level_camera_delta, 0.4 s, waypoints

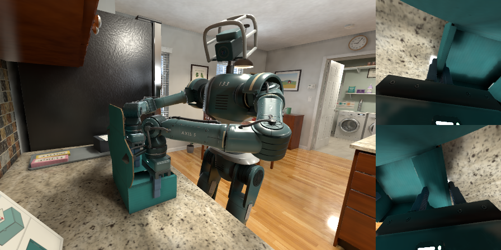R -208 289 654, 4 100 -7, -55 7 83, 50. L -91 309 477, 0 100 -1, -56 1 83, 8. Base. Camera 1266, 1 19 98, 100 -3 0

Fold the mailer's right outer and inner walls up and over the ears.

R499510498507500504499 L502511499499500498492 B500500500
